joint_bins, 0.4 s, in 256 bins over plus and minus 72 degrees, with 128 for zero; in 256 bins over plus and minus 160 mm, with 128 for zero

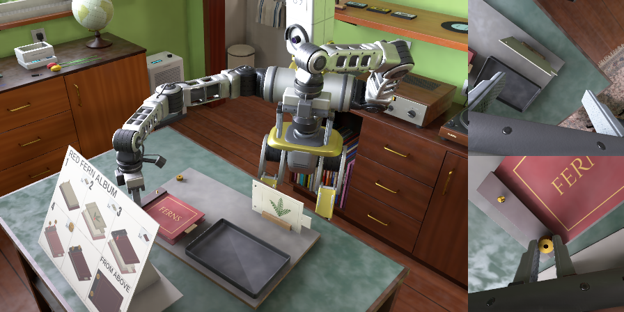R joints 92 46 -89 50 -90 92 -123, 561 -420 905, 0 0 -100, 79 61 0, 20. L joints 136 6 -116 60 -41 98 -133, 465 36 1151, 0 0 -100, 0 100 0, 110. Torso joints 341. Base. Camera 1416 117 1718, -80 -22 -56, -27 96 1

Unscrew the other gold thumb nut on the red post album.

128 128 129 128 128 128 82 70 128 128 128 128 128 128 128 255 128 128 128 128
